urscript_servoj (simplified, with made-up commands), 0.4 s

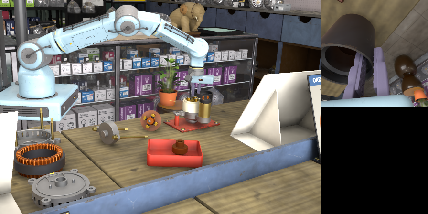R joints 6 64 29 60 -50 75 -78, 725 78 81, -2 0 -100, -98 18 2, 12. Torso joints 581. Base. Camera 615 -1600 527, -2 96 -29, 100 3 3
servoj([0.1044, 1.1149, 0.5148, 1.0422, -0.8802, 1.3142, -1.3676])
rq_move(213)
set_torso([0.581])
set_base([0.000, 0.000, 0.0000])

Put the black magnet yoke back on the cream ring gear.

servoj([0.1547, 0.9794, 0.5190, 1.0753, -0.8634, 1.4128, -1.4577])
rq_move(255)
set_base([0.000, 0.000, 0.0001])
